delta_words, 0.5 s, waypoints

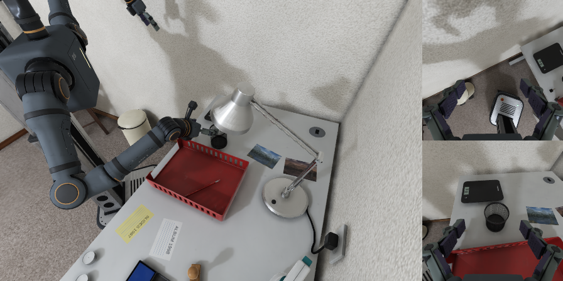R -61 573 623, 48 58 66, 81 0 -59, 106. L -323 333 1135, 35 90 26, 60 0 -80, 106. Camera 734, -5 73 68, 100 7 0

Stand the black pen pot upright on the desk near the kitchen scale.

done
